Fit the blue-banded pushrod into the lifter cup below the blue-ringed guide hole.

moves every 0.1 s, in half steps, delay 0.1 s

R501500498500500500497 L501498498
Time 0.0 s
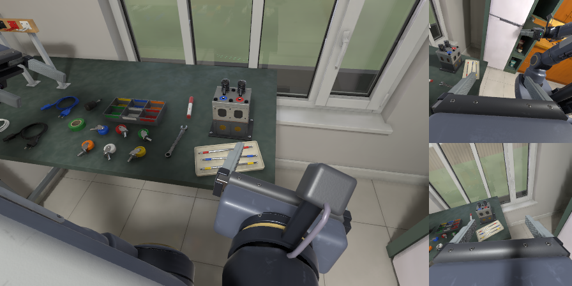C547 R521564299529530591593511466110e437511266 L414562347590539480487481403110e348510288

R502504511498496499500
R504514529497488498491
R508526556495480494500
R513536577494472491493
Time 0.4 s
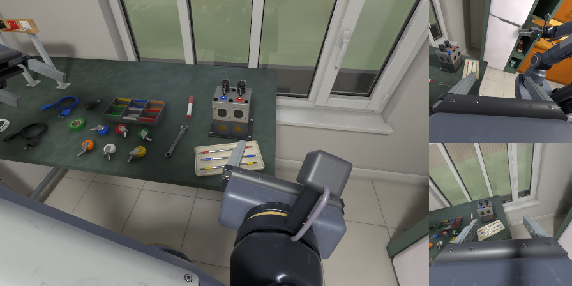C547 R521566304525532592595510471101e439510264 L414562347590539480487481403110e348510288

R513540588492466490500e604466471
R511544590490464490494e619470482
R510544584490466490500e620478490
R509542583492466490494e624488495 L499500497
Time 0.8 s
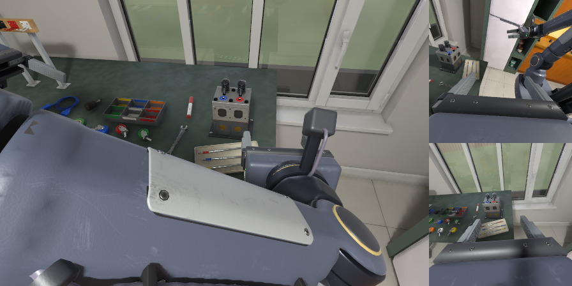C547 R524574322504537593600502495088e459503258 L414562347590539480487481403110e348510288

R508542578492466490500
R507542575491464489493
R508542571491464489500
R507542568491466489494
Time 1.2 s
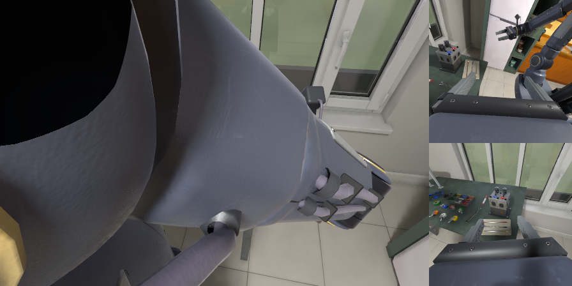C547 R525583339484543589598495520075e485502258 L414562347590539480487481403110e348510288

R505544564491466489500
R506542559491464489494
R506542555491464489500
R505542554491464489494
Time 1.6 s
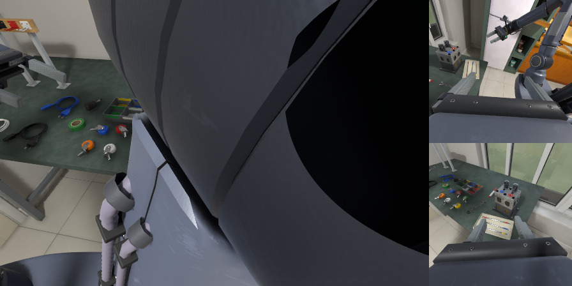C547 R527593353465551579588490546063e507507263 L414562347590539480487481403110e348509288

R502540547491466492500
R501540544490466490493
R502540540491466489500
R500540539491466489494
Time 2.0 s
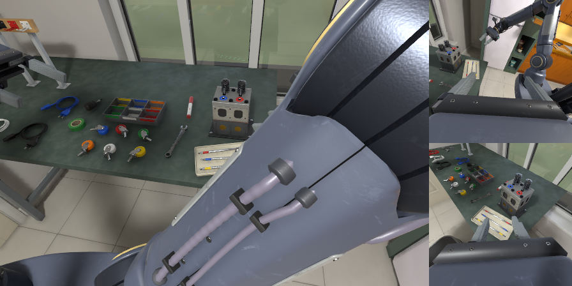C547 R527602363451559564573489567050e523517272 L415562347590539480487481403110e348509288

R500540536491466489500
R499540533491466489494
R498540528492466490500
R499540523491466492493
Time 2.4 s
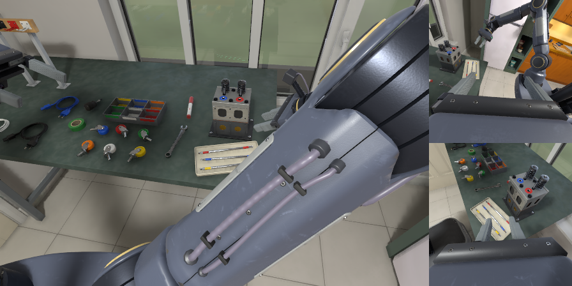C547 R528611371441567546553489584038e532527284 L415562347590539480487481403110e348509288

R498538521490464490500
R497538519491464489497e513552559
R496538517491466489500e508550556
R497538512491466489500
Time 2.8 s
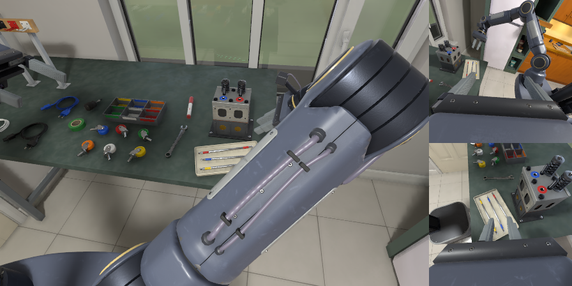C547 R527619376437574525529492595028e536538297 L415562347590539480487481403110e348509287

R496538509491464489500
R496536507492466490500
R495536504492470490500
R493534503493476493500
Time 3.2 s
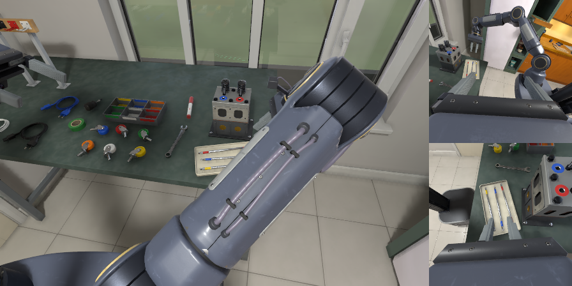C547 R527628378439579504504498600028e535547308 L415562347590539480487481403110e348509287

R493532503496484495500
R494532501
R494522498
hold
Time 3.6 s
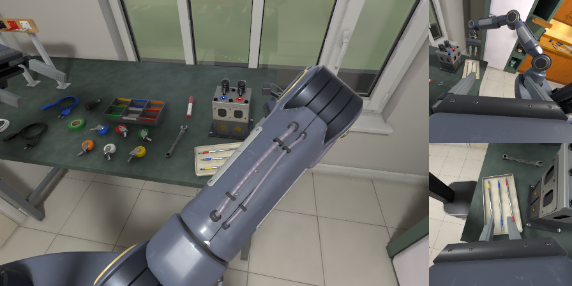C547 R526635379441581496494500600028e534554314 L415562347590539480487481403110e348509287

R498500499
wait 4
R498496496
hold
hold
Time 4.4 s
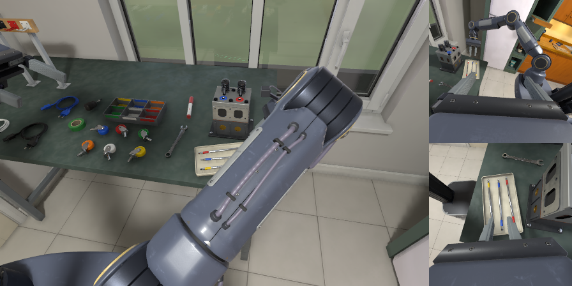C547 R526635379442581497494500600028e534554315 L415562347590539480487481403110e348509287

hold
R487518498
R475542498
R472564495
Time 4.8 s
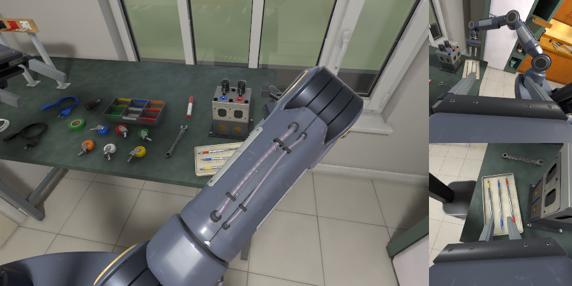C547 R525636379442581497494500600028e534554315 L415562347590539480487481403110e348509287

R478572497
R488564497
R494546498
R498526499
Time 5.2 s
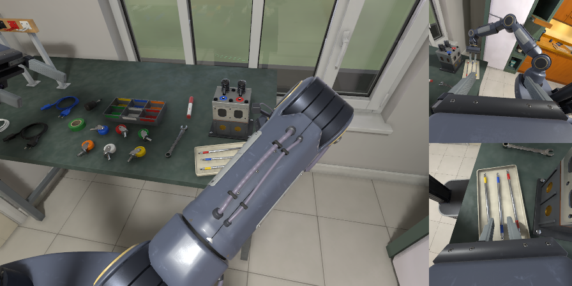C547 R520650378441581496494500600028e534560317 L415562347590539480487481403110e348509287

R500512500
R501504498
hold
hold
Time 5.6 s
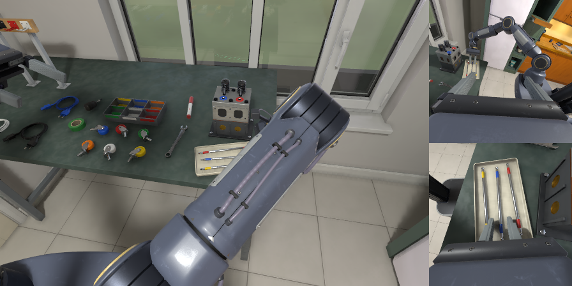C547 R521654378441581497494500600028e535563318 L415562347590539480487481403110e348509287

R498498499500500500472
hold
hold
hold
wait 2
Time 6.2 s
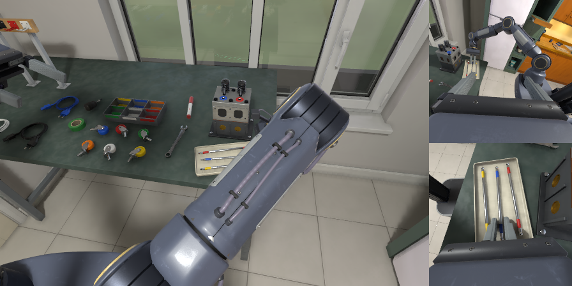C547 R521654378441581496494500600008e535563318 L415562347590539480487481403110e348509287

hold
hold
R497488498502500494500
R497478498502500487500
R495464497501500474500
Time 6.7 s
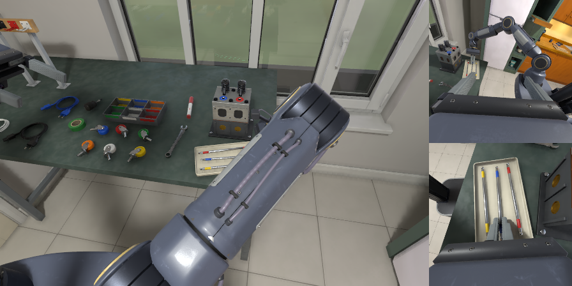C547 R521654378442582497494500600007e534562318 L415562347590539480487481403110e348509287

R492454497501500467500
R488448499501500462500
R486448500501498462500e453426490
R483450500503496463500
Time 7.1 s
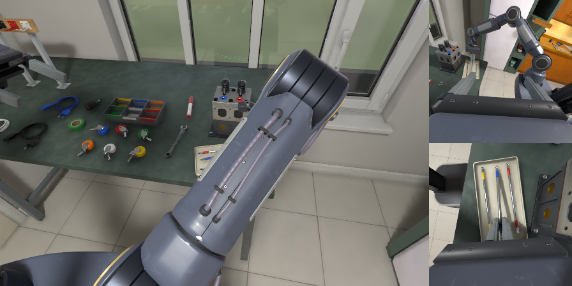C547 R519646378462592498495500600007e527547317 L415562347590539480487481403110e348509287

R481450504503494463500
R477444506503492463500
R473434508503490463500
R471424507505488465500
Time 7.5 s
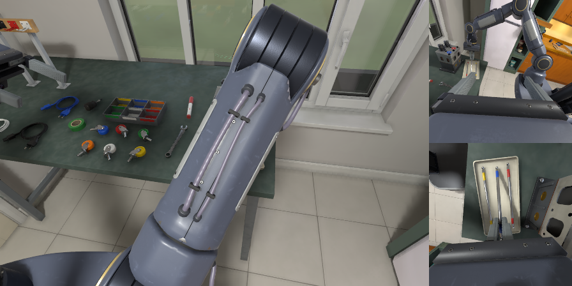C547 R515635379488599499491500600007e516533315 L415562347590539480487481403110e348509288

R468412507505488465500
R468404507505486465500
R468402507506486466500
R467398506508486467500
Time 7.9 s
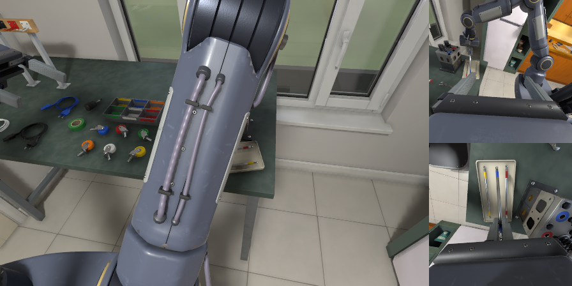C547 R509618381514599502482500598007e503522311 L414562347590539480487481403110e348509288

R466398508507484468500
R467398509510482468500
R468402512510482468500
R469410513511482469500e476486481
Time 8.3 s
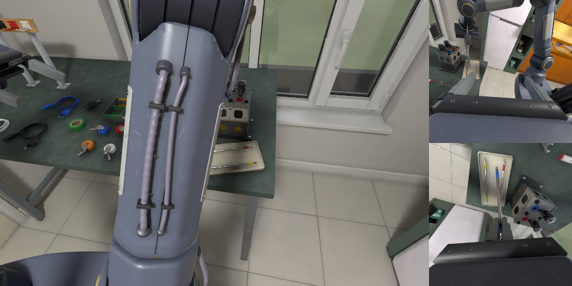C547 R502597383536593511470500595007e494515304 L414562347590539480487481403110e348509288

R473418515510480471500
R479426520512478472500
R483434525514476473500
R490448532514476476500
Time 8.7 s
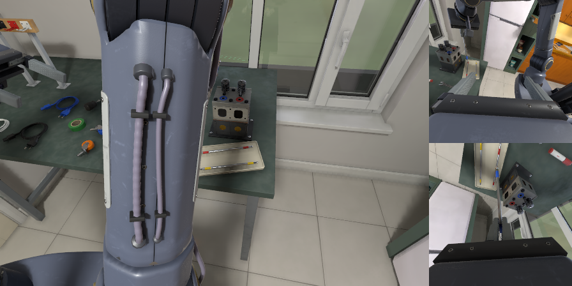C547 R496579387552582525457500590007e489511300 L414562347590539480487481403110e348509287

R496460538516474477500
R504472544515472478500
R512484547515470481500
R521498555513468485500
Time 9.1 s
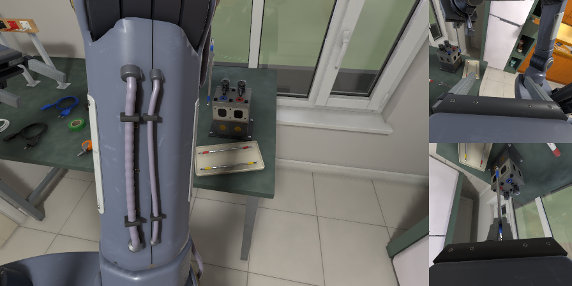C547 R495571394559570541443500582007e487510299 L414562347590539480487481403110e348509287

R527506560512468489500
R529516554507476493500
R526520544504484498500
R517520528
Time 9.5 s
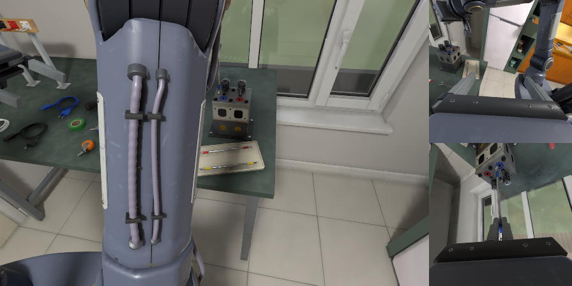C547 R500572407554559560425500566007e489512301 L414562347590539480487481403110e348509287

R510518517
R505510506
hold
hold
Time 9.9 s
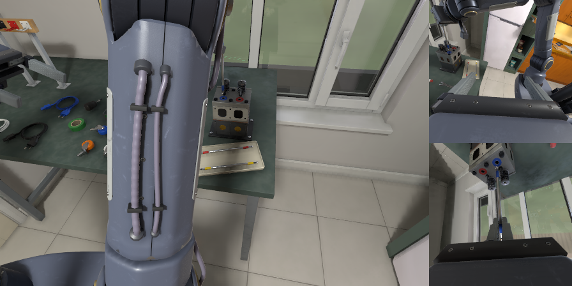C547 R503575412552559562423500564007e490514304 L414562347590539480487481403110e348509287

hold
R499502497
R500506500500498500500
R500508500
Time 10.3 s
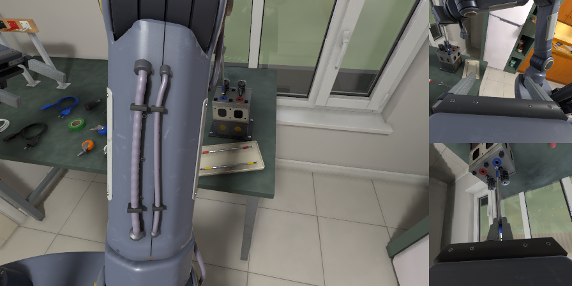C547 R503576412552559562423500564007e490514304 L414562347590539480487481403110e348509287

R501508498
R501510498
R501510498
R501510498
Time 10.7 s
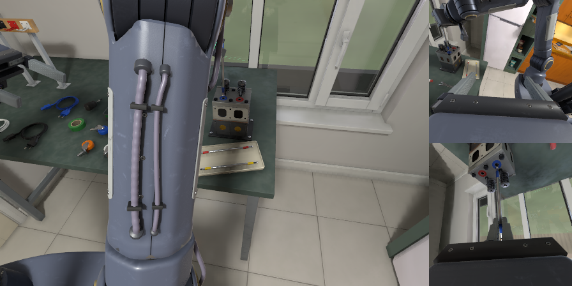C547 R503578413551559562423500563007e490514305 L414562347590539480487481403110e348509287

R499510497
R499510497
R499510497
R499506497
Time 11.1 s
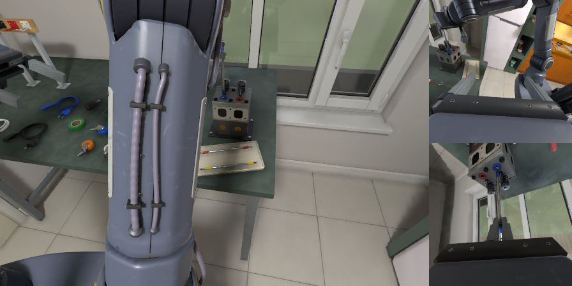C547 R503580413551559562423500563007e489514306 L414562347590539480487481403110e348509287

R501502498
hold
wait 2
R499520497
R499544497
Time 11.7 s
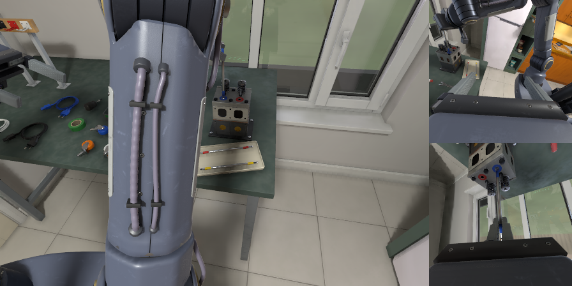C547 R503581413551559562423500563007e489515306 L414562347590539480487481403110e348509287

R499564497
R499572497
R501576498
R499574497
